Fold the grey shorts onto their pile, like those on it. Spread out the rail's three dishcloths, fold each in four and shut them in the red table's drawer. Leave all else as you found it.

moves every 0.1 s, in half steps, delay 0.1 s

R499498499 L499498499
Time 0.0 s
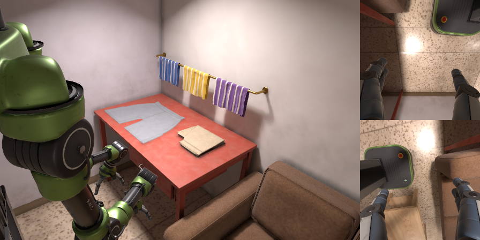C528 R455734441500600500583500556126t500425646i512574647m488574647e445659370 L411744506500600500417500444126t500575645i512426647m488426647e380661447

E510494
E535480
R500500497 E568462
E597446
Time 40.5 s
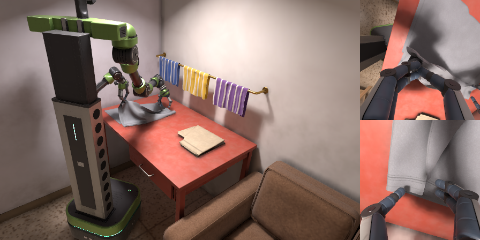C528 R476726736505600497410506544061t500461645i512539647m488538647e437662661 L398695695500600500552500585000t500504641i512492645m488493645e322680643

R499500498
R500504500500502500500
R500508500500506500500
R501512502500508500500
R501518502500510500500
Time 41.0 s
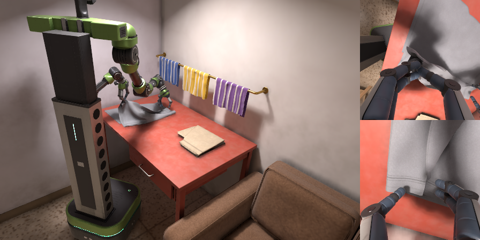C528 R476727736505600498411506545061t500461645i512539647m488538647e437661662 L398695695500600500552500585000t500504641i512492645m488493645e322680643

R501520504501510502500
R501522504501512502500
R502522503501512502500
R502520503500512500500
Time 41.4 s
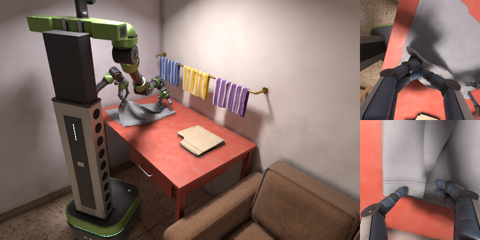C528 R476731737505600497414505551061t500461645i512539647m488538647e438659664 L398695695500600500552500585000t500504641i512492645m488493645e322680643

R501518502500510500500
R501512502
R500508500500504500500
hold
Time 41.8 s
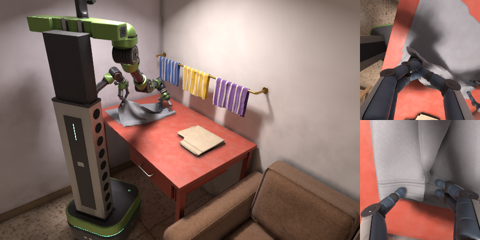C528 R477734737504600497417505556061t500461645i512539647m488538647e439656668 L398695695500600500552500585000t500504641i512492645m488493645e322680643

hold
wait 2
Rt500507499i500495499m500495499
Rt500513498i500490498m500490498
Rt500517497i500486498m500486498
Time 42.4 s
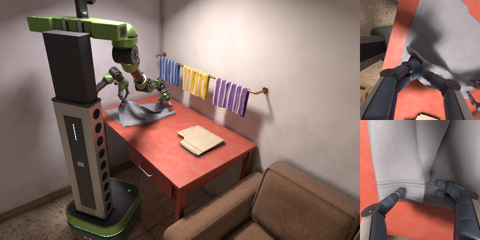C528 R477735737504600497418505557059t500462645i512538647m488538647e439655669 L398695695500600500552500585000t500504641i512492645m488493645e322680643

hold
Rt500493502i500504501m500504501
hold
hold
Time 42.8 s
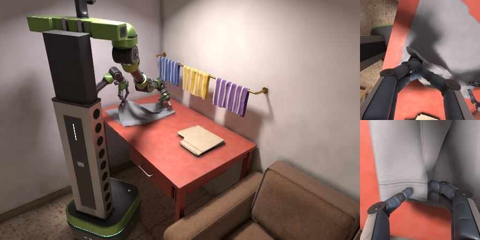C528 R477735737504600497418505557034t500476643i512527645m488526645e439655669 L398695695500600500552500585000t500504641i512492645m488493645e322680643

hold
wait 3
Rt500501500
Rt500505499i500497500m500497500
Rt500509498i500494499m500494499
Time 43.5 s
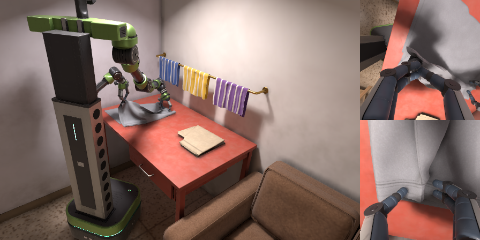C528 R477735737504600497418505557050t500467645i512533646m488533646e439655669 L398695695500600500552500585000t500504641i512492645m488493645e322680643

Rt500510498i500492499m500492499
Rt500509498i500492499m500492499
Rt500496502i500501501m500501501
Rt500495502i500501501m500502501
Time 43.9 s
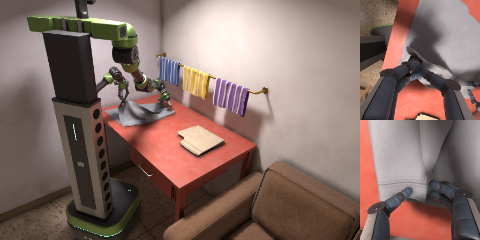C528 R477735737504600497418505557032t500476643i512526646m488526646e439655669 L398695695500600500552500585000t500504641i512492645m488493645e322680643

Ri500502501m500502501
Rt500499500
Rt500505499i500497499m500497499
R499500498t500510498i500493499m500493499
Rt500513497i500490498m500491498
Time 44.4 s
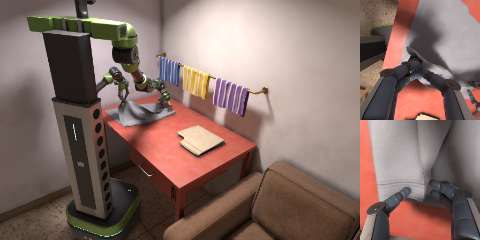C528 R477735737504600497418505557038t500472645i512528647m488528646e439655669 L398695695500600500552500585000t500504641i512492645m488493645e322680643

Rt500509498
Rt500504499
Ri500498500m500498500
Rt500498501i500501501m500500501
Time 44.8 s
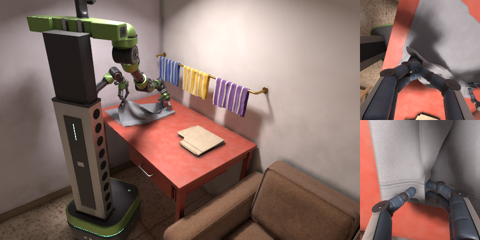C528 R477735738504600497418505557018t500483643i512518645m488519645e439655669 L398695695500600500552500585000t500504641i512492645m488493645e322680643

Rt500496502i500502501m500502501
Rt500494502i500503501m500503501
Rt500496502i500502501m500502501
Rt500502500i500499500m500499500
Rt500508498i500494499m500495499
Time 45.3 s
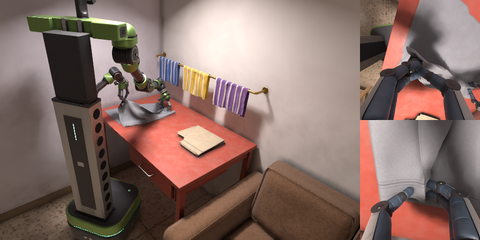C528 R477735738504600497418505557025t500479645i512521646m488521646e439655669 L398695695500600500552500585000t500504641i512492645m488493645e322680643

Rt500512496i500491498m500491498
Rt500512495i500490497m500490497
Rt500510497i500492498m500491498
Ri500494498
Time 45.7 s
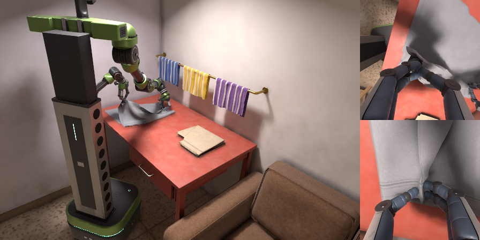C528 R477735738504600497418505557004t500491641i512512644m488512644e439655669 L398695695500600500552500585000t500504641i512492645m488493645e322680643

hold
Rt500504499i500495499m500496499
hold
Rt500506498i500494499m500494499
Rt500513493i500488495m500488495
Rt500515493i500487495m500487495
Rm500487495
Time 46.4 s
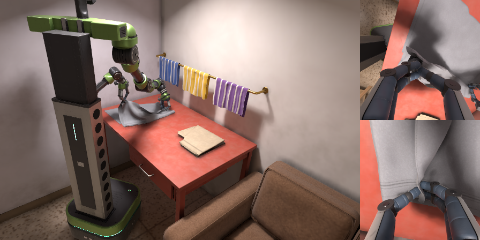C528 R477735738504600497418505557000t500493641i512509644m488509644e439655669 L398695695500600500552500585000t500504641i512492645m488493645e322680643

Rt500514493
Rt500515492i500487494m500486494
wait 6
R499496498
R499492498 L498500497
R498486497501498502500 L496502498
R498480497502496503500 L495502496
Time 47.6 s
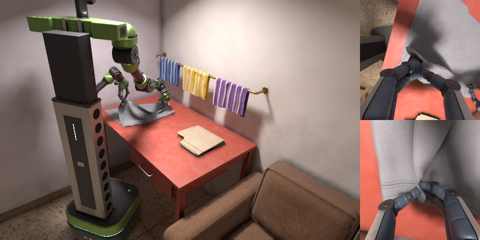C528 R477735738504600497418505557000t500494642i512508644m488509645e439655669 L398695695500600500552500585000t500504641i512492645m488493645e322680643

R497472500502496503500 L493504497
R496468501502496503500 L493504497
R494466502504494505500 L492506499
R494464502504494505500 L490506497
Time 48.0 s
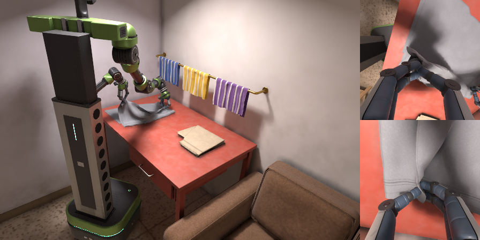C528 R476731738502600498416503555000t500494642i512508644m488509645e439657666 L397696695500600500552500585000t500504641i512492645m488493645e320680643

R491462501502492503500 L490508497
R488464504501490502500 L492508496
R485466503500488500500 L492506496
R484468505500490500500 L492506496
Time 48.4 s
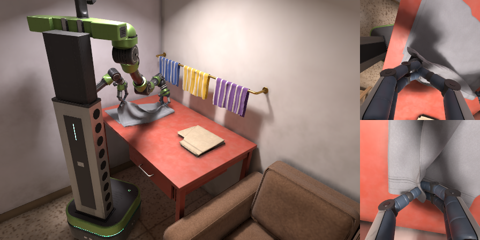C528 R475725738500600500414500551000t500494642i512508644m488509645e438659664 L396697694500600500552500585000t500504641i512492645m488493645e319680642

R484472505500490500500 L493504497
R485478503500492500500 L493504497
R487484502500494500500
R491488501 L496502498
